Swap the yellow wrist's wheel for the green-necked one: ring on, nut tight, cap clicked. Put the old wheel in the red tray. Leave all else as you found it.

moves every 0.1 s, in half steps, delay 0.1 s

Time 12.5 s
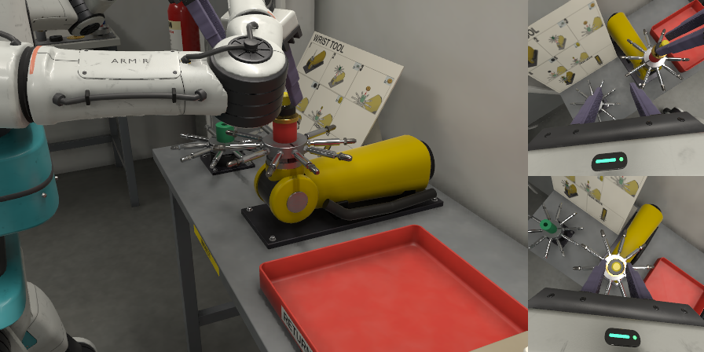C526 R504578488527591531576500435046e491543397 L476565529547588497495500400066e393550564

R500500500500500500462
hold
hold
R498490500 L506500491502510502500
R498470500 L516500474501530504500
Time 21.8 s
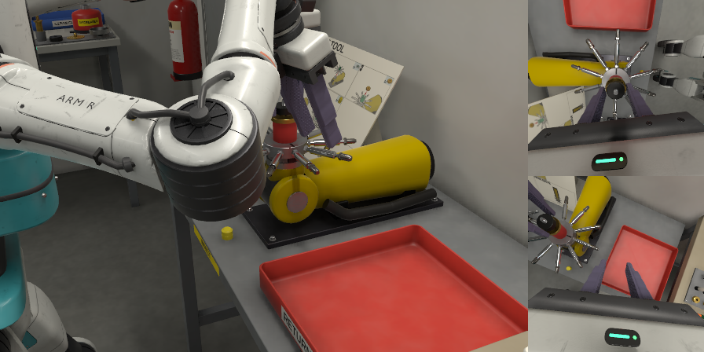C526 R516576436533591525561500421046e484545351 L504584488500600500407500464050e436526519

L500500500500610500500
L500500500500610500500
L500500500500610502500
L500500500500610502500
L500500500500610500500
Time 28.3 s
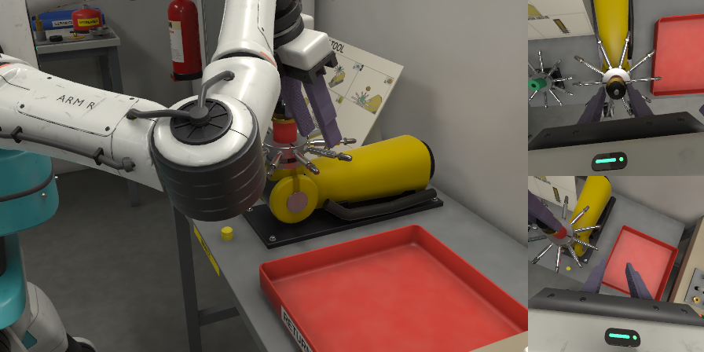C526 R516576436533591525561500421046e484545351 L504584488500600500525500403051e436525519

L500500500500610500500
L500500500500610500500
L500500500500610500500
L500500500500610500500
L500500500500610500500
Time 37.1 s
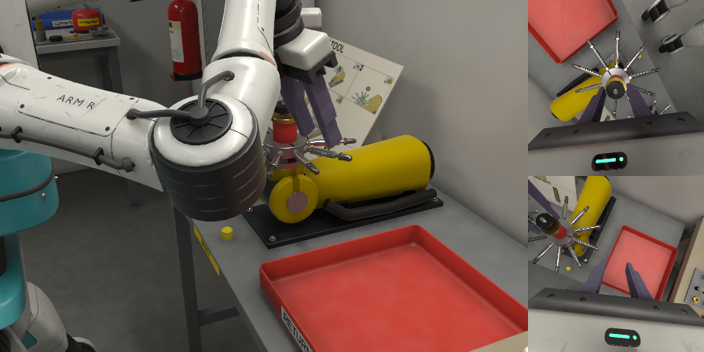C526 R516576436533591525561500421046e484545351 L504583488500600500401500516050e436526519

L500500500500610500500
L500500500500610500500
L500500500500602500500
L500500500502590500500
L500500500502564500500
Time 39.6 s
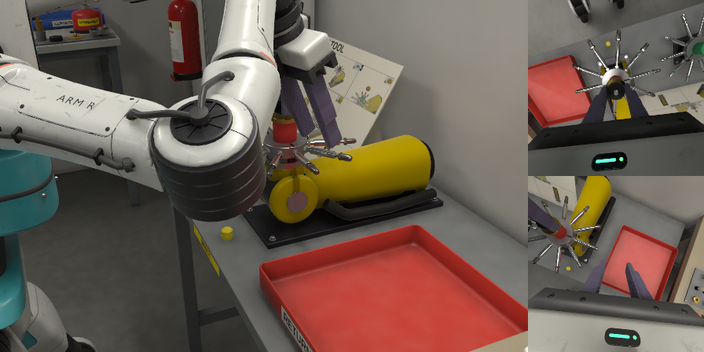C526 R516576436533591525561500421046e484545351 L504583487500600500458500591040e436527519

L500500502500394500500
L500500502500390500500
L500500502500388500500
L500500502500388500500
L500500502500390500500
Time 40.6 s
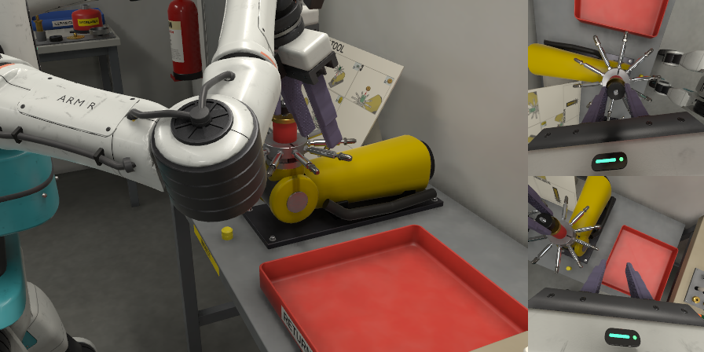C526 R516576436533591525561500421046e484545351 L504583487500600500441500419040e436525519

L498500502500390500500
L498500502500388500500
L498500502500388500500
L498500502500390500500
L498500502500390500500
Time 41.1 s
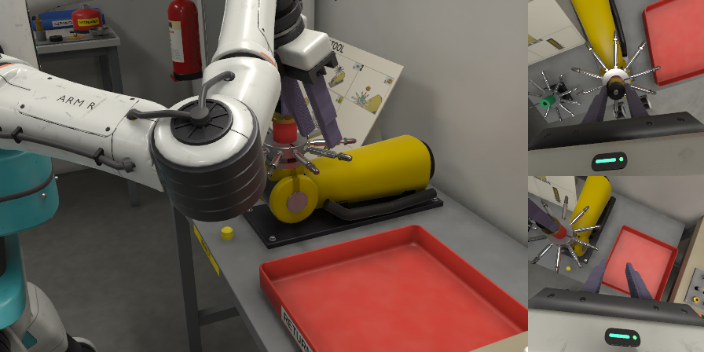C526 R516576436533591525561500421046e484545351 L504583488500600500530500405040e436525519

L498500502500390500500
L498500502500390500500
L498500500500388500500
L498500500500388500500
L498500500500390500500
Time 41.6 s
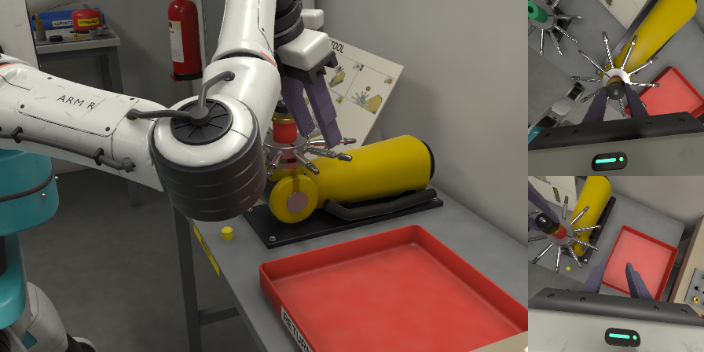C526 R516576436533591525561500421046e484545351 L504583488500600500598500478040e436524519

L498500500500398500500
L498500500500410500500
L500500500500436500500
L500500500500470500500
hold
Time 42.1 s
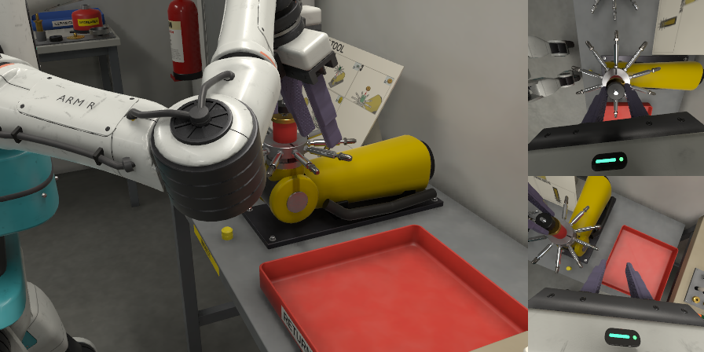C526 R516576436533591525561500421046e484545351 L504583488500600500584500554041e436523519

hold
L500500500500500500510
hold
hold
hold
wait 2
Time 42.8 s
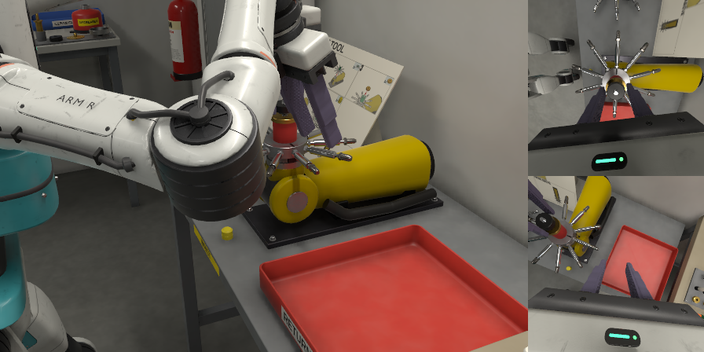C526 R516576436533591525561500421046e484545351 L504583488500600500584500554051e436523519

L500500500500506500500
L500500500500534500500
L500500500500566500500
L500500500500590500500
L500500500500602500500
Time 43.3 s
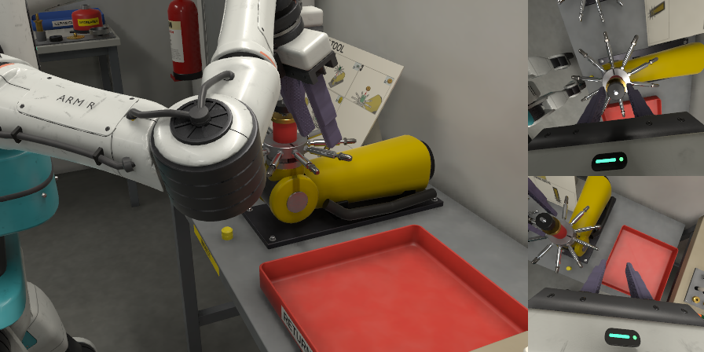C526 R516576436533591525561500421046e484545351 L504583488500600500599500513051e436524519

L500500500500608500500
L500500500500610500500
L500500500500610500500
L500500500500610498500
L500500500500610498500
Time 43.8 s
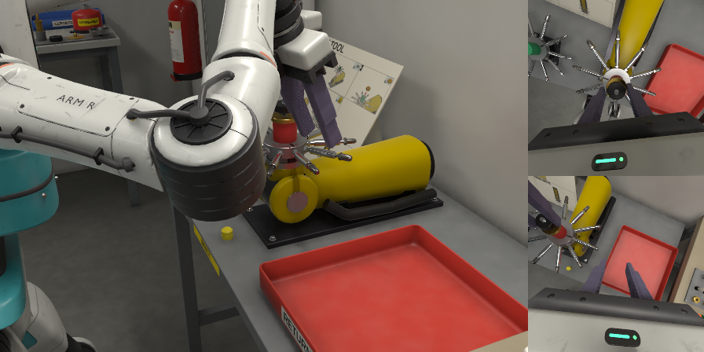C526 R516576436533591525561500421046e484545351 L504583488500600500562500421051e436525519

L500500500500610500500
L500500500500610502500
L500500500500610500500
L500500500500610500500
L500500500500608500500
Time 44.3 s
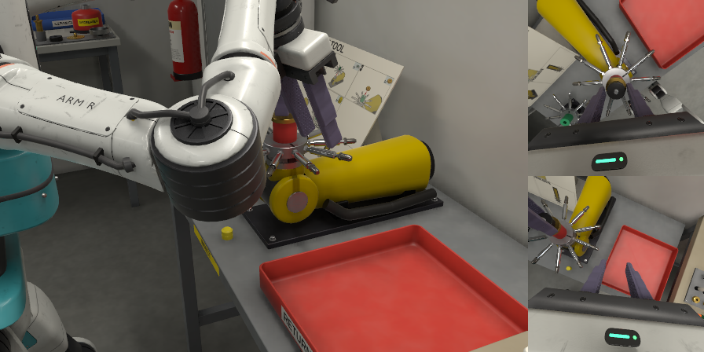C526 R516576436533591525561500421046e484545351 L504583488500600500473500404051e436525519

L500500500500608500500
L500500500500610500500
L500500500500610500500
L500500500500610500500
L500500500500610500500
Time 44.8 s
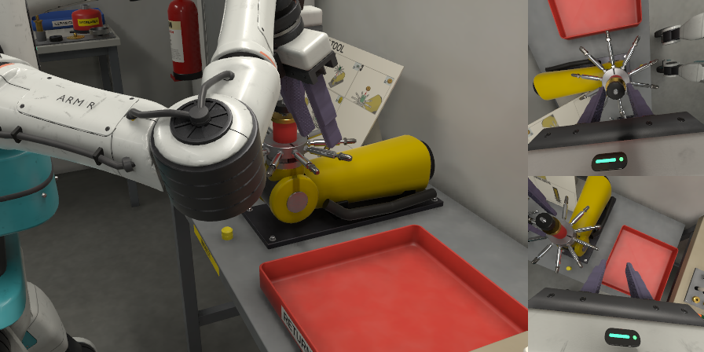C526 R516576436533591525561500421046e484545351 L504583488500600500401500485051e436526519

L500500500500610500500
L500500500500610502500
L500500500500610502500
L500500500500610500500
L500500500500608500500
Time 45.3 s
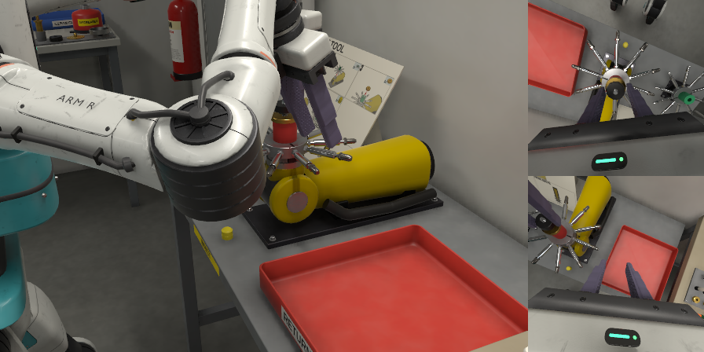C526 R516576436533591525561500420046e484545351 L504583488500600500437500578051e436526519

L500500500500596500500
L500500500500580500500
L500500500500546500500
L500500500500516500500
hold
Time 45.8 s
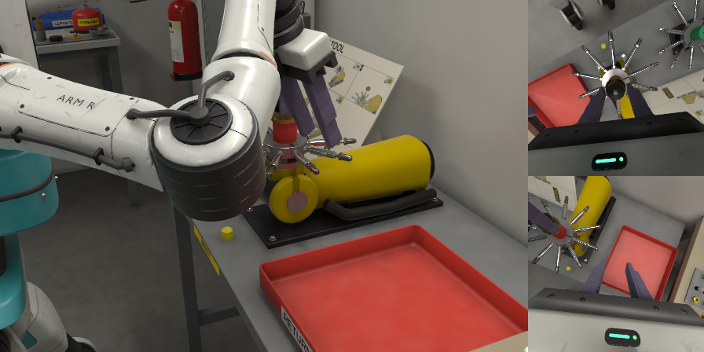C526 R516576436533591525561500421046e484545351 L504583488500600500491500600051e436526519

hold
L500500500500498500460
L500500500500498500460
L500500500500500500460
hold
L500500502502500500490
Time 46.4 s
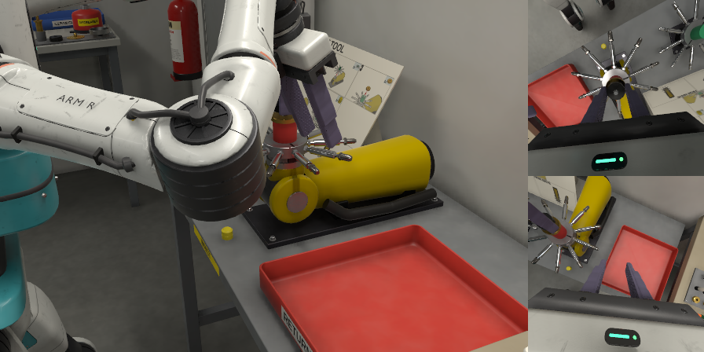C526 R516576436533591525561500421046e484545351 L504583487500600500491500600040e436526519

L500500502500500500490
L500500502500494500490
L500500502502466500500
L500500502500434500500
L500500502500408500500
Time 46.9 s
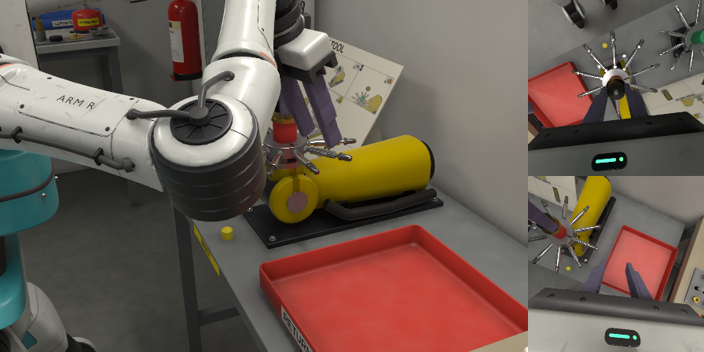C526 R516576436533591525561500421046e484545351 L504583487500600500473500596040e436526519

L500500502502396500500
L500500502502392500500
L500500502502390500500
L500500502502388500500
L499498504502390500500
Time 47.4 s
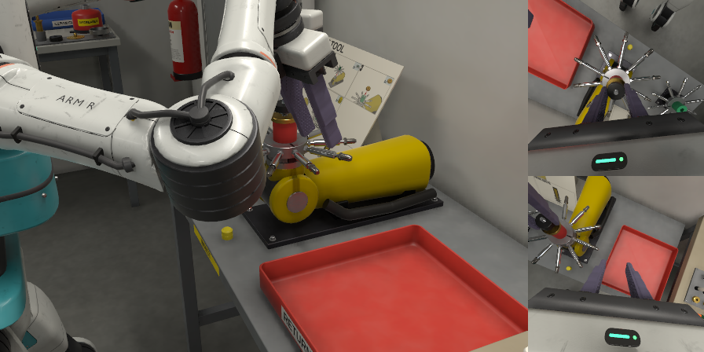C526 R516576436533591525561500421046e484545351 L504583487500600500405500530040e436526519

L499498504500390500500
L499498504500390500500
L497498504502390500500
L497498504502390500500
L498498502500390502500
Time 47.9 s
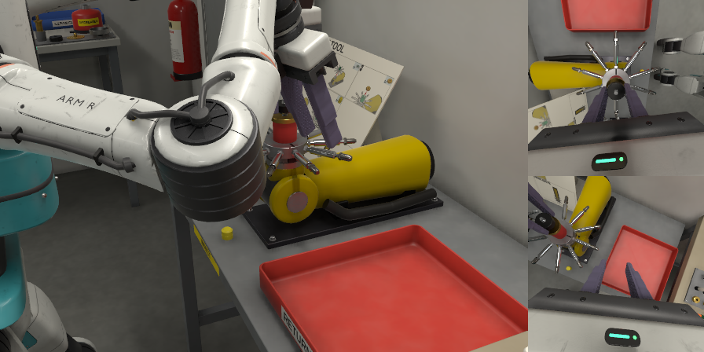C526 R516576436533591525561500420046e484545351 L504583487501600500419500441040e436525519

L498498502500390500500
L498498502500390500500
L498498502500390502500
L498498502500390502500
L498496502500390500500
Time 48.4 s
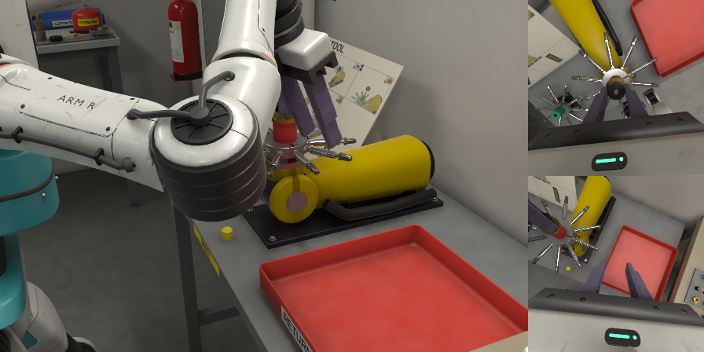C526 R516576436533591525561500421046e484545351 L504583488500600500510500401040e436525519

L498496502500390500500
L498496502500388500500
L498496500500388500500
L498496500500390500500
L498496500500392500500
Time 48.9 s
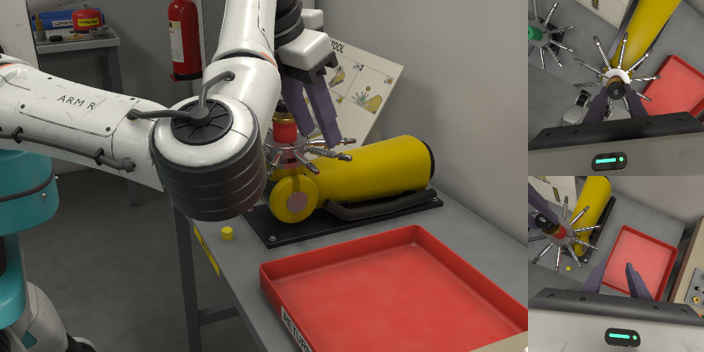C526 R516576436533591525561500421046e484545351 L504583488500600500595500469040e436524519

L498496500500392500500
L500498500500402500500
L500500500500418500500
L500500500500452500500
hold
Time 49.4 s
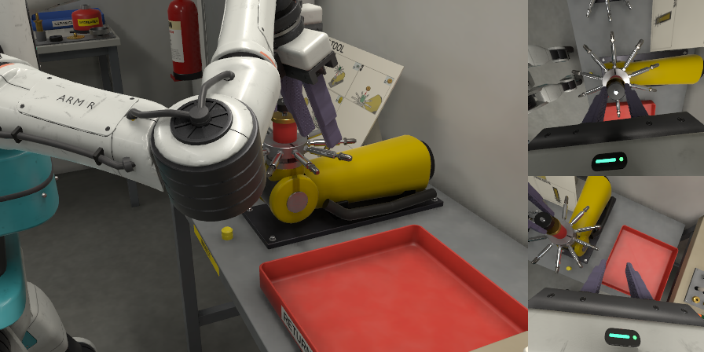C526 R516576436533591525561500421046e484545351 L504582488500600500585500553040e436523519

L500498500500498500500
hold
hold
R492498523500498500526 L500480500
R482496550500496500500 L498458500
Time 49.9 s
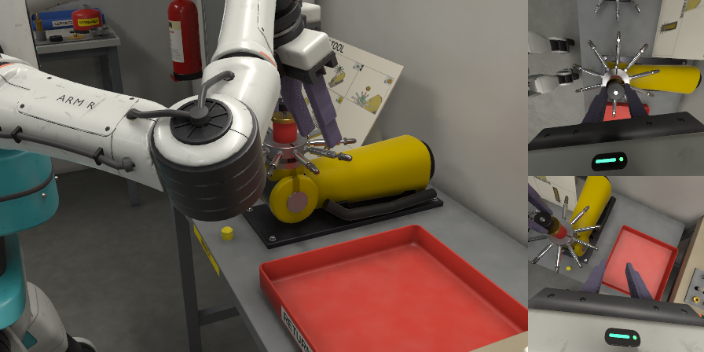C526 R515576438533591526561500421046e485545352 L504581488500600501583500556040e436522518

R473494577498492500500e525490567 L495450503
R467494592500490500500 L490452511500502500500
R465494600500488500500 L474468534
R465494602500486500500 L454488555500504500500
R465498604500486500500 L440504571498506502500
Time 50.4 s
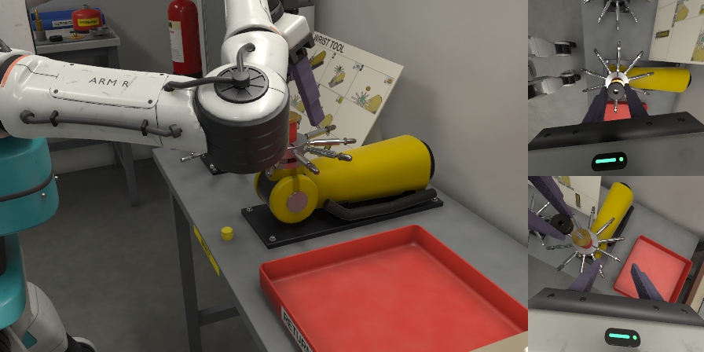C526 R507574462530591528569500427072e491543375 L498571495501600501584499554040e431517526

R469502602502488500500 L433516576498506502500
R482516594502488500500 L431530574500506502500
R494528584500490500500 L430542567500506502500
R504536561500494498500 L434560556500508502500
R508536538502496498500 L440576545500508502500
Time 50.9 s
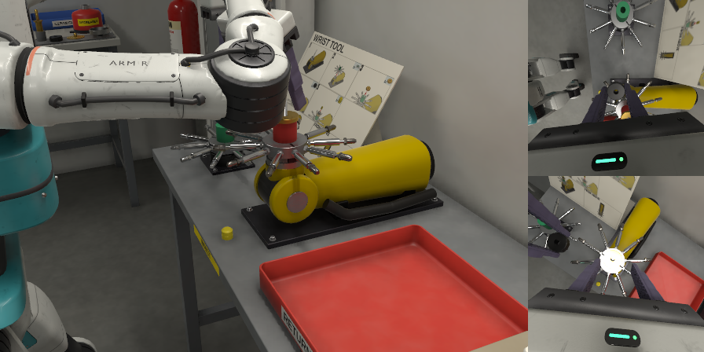C526 R503580486527592530575499434072e491543395 L480580514501600500587499549040e414522550

R511534518 L449586528500508502500
R511532510 L457592517502508502500
R505520507 L462598510502508502500
R502506502 L466600507500508500500
L471602503498506500500
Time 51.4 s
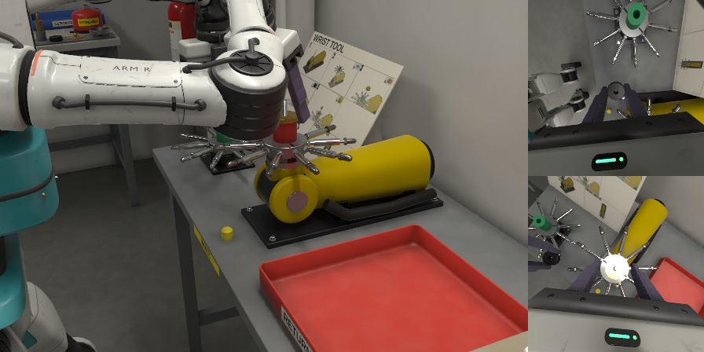C526 R505586489527591531576500435072e490547397 L468606519500600501591500542040e405535559

L474604500500506500500
L480604497500506500500
L485600493500506500500
L489590494500504500500
L493574493500504498500
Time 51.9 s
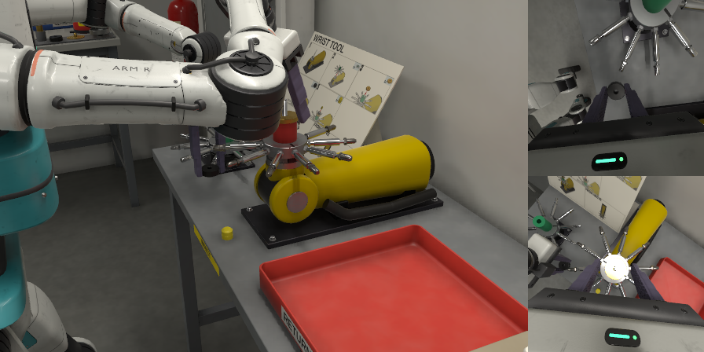C526 R505586489527591531576500435072e490547396 L463634518499600500593501537040e403548559

L497554495
L498536498e503512496
L500518500e502502498
hold
hold
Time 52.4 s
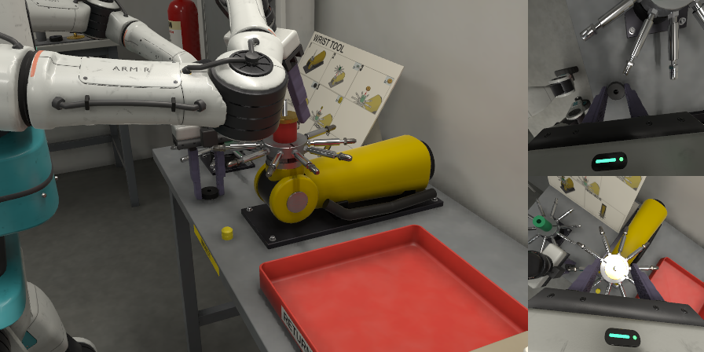C526 R505586489527591531576500435072e490547396 L463642517500600500593500536040e404551558

L500502500
R500502500500500500460 L500502500500500500530
R500500500500500500460
R500500500500500500460
hold
R500500500500500500460
R500500500500500500490
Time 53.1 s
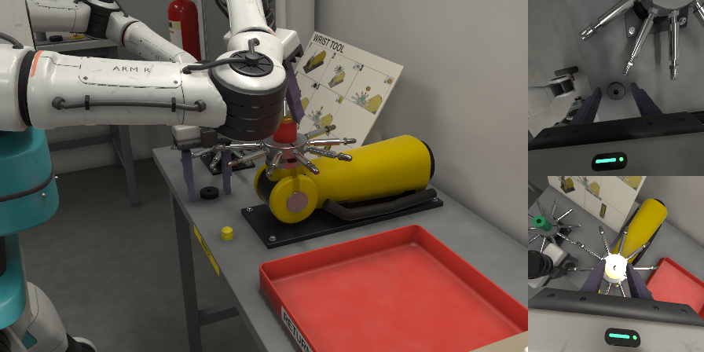C526 R505586489527591531576500435047e490547396 L463643517500600500593500536070e404551558

R500496500500500500490 L500496500
R500478500500500500490 L500478502500504500500
R500456500 L498458502502508500500
R500444500 L491442505508518501500
R500442498 L484432514512532504500
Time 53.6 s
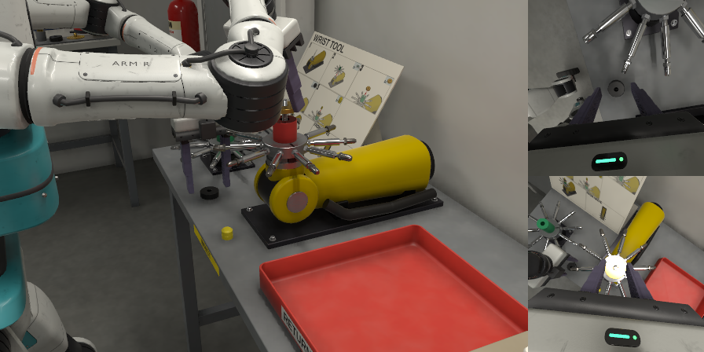C526 R505578489527591531576500435047e491543398 L462635518500600503596499529070e403547559

R495448479 L482428534517546505500
R491460456 L487428557522558504500
R492488428 L499438579524566500500
R493516408 L513450593527572498500e460460520
R494534402 L522460597525572494500e454466519
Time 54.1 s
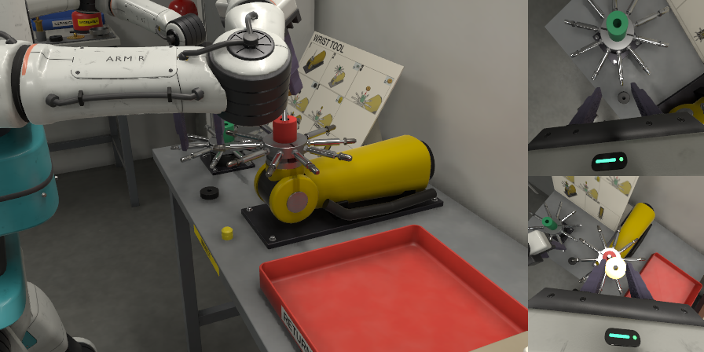C526 R503572474527591531576500435047e492541385 L461617535507597522596499473070e397536563

R496542402500502502500 L529462596524570490500
R496548404 L529464596522564487500
R497554408 L528468590518556489500
R494562416 L523476571511542492500
R490572427 L516482549507526493500
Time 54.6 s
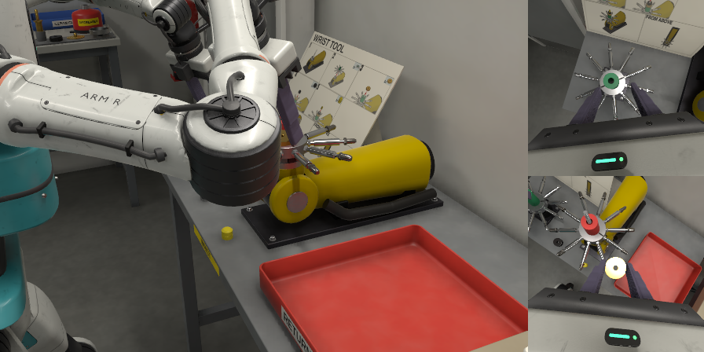C526 R502586449527591532575500434047e486550357 L468608559531591528568500426070e380532569

R484584449498502500500 L508490526505512495500
R479594470
R472598495
R469596515
R468594531
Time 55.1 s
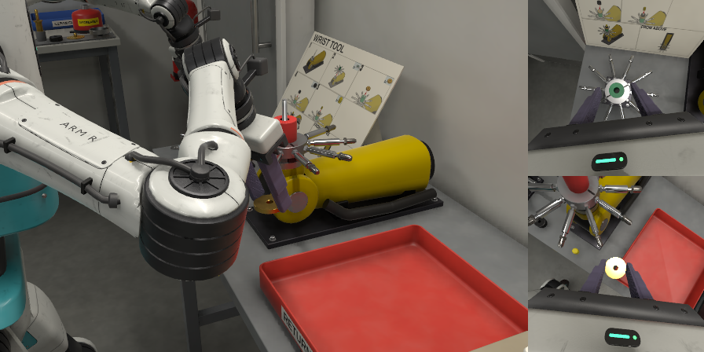C526 R495611443528591530575500433047e480560348 L469607562534590528564500423070e377533569

R469590541500502500500
R468586549e500548549
R469580552
R474568546
R480558537
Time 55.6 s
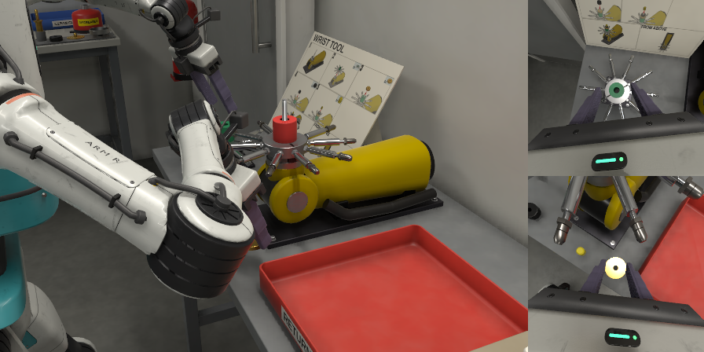C526 R487634456528591530574500433047e479574361 L469607562534590528564500423070e377532569

R488546522
R494534509
R498518502
hold
hold
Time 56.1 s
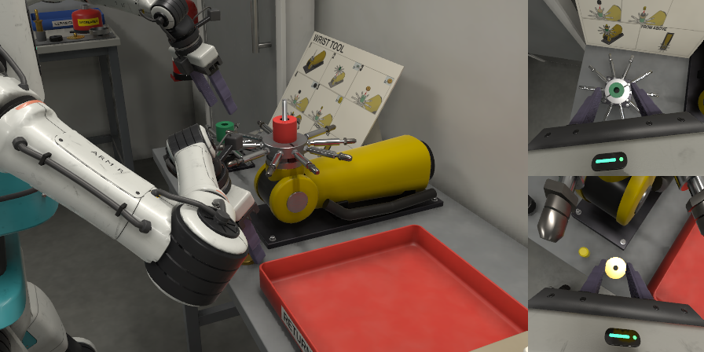C526 R486642459528591530574500433047e477578364 L469607562534590528564500423070e377532569

R500500498500500500525
hold
hold
hold
hold
hold
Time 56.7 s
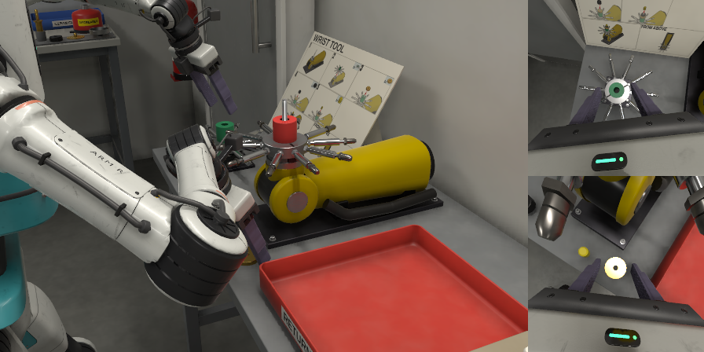C526 R486642459528591530574500433072e477578364 L469607562534590528564500423070e377532569

R498498500 L500502500
R493480495 L498518500
R488458488 L498538500
R480438485500502500500 L498548500
R474424488 L498550500
R467412491500502500500 L502544502500500500500
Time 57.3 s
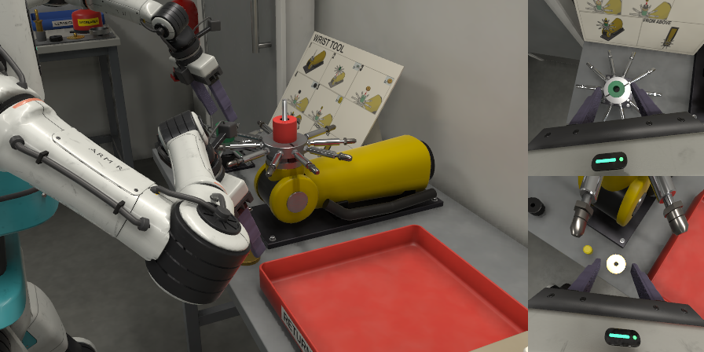C526 R482631456528591531573500432072e479574362 L469615562534590528564500423070e378536569

R469402493e525468522 L505534505
R474396500500502500500e529462535 L507528507e512504498
R480396509500502500500e529460547 L507522507
R496398524500502500500e529454558 L505512505500500500500
R516406539500502500500e533430556
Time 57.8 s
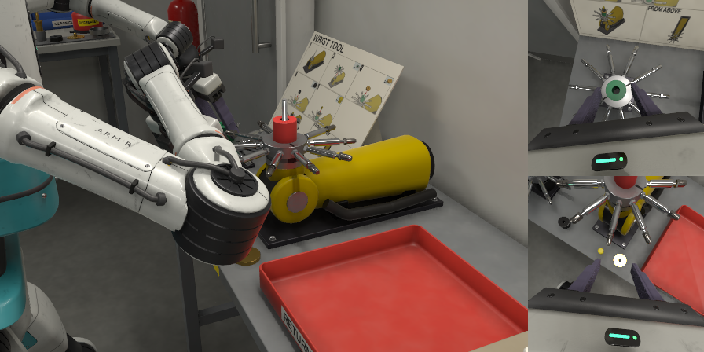C526 R475604457529590531572500431072e486564372 L470623563534590528564500423070e381538569

R538424555500504500500e527432555
R556442566
R567462574
R572476577502502498500
R573490575
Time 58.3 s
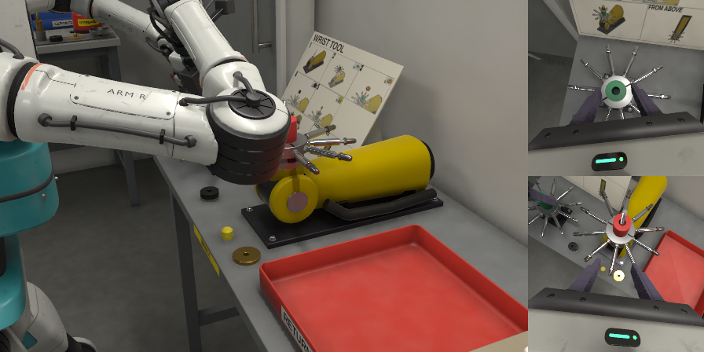C526 R489588473530591530571500429072e491552387 L470624563534590528564500423070e381538569

R570500568
R554514552
R535526534503502496500
R521532522
R514532512
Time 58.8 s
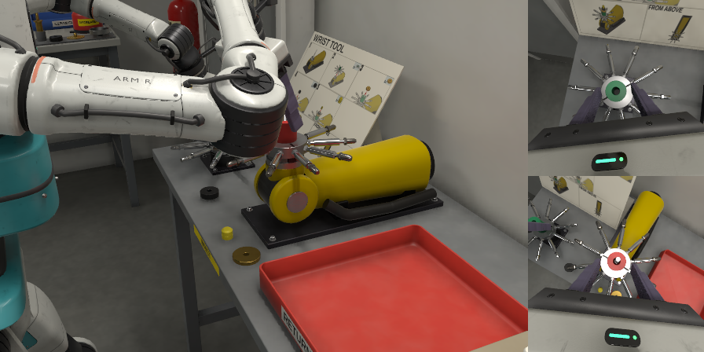C526 R503590487531590530570500428072e490552396 L470624563534590528564500423070e381538569

R509520508
hold
hold
hold
R500500498500500500460 L500500500500500500460
